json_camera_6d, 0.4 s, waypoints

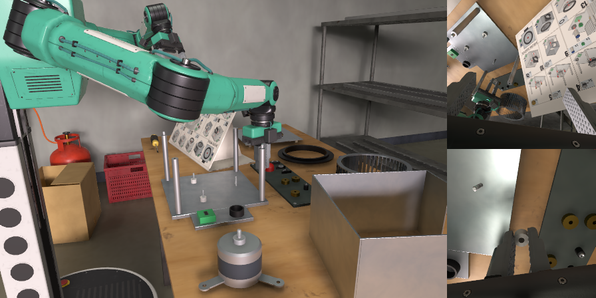R 113 45 1012, 4 96 29, 81 -20 55, 16. L -168 -290 1236, 35 93 -7, 52 -14 84, 110. Base. Camera 439, -3 -95 -30
{"right": {"position": [0.113, 0.045, 1.012], "rotation": [-0.587, -0.217, 0.780, 0.809, -0.200, 0.553], "gripper": 0.016}, "left": {"position": [-0.168, -0.290, 1.236], "rotation": [-0.779, 0.330, 0.534, 0.520, -0.137, 0.843], "gripper": 0.110}, "base": [0.000, 0.000, 0.000]}

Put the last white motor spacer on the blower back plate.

{"right": {"position": [0.037, 0.037, 1.030], "rotation": [-0.587, -0.222, 0.778, 0.809, -0.195, 0.554], "gripper": 0.013}, "left": {"position": [-0.168, -0.290, 1.236], "rotation": [-0.780, 0.329, 0.533, 0.519, -0.136, 0.844], "gripper": 0.110}, "base": [0.000, 0.000, 0.000]}
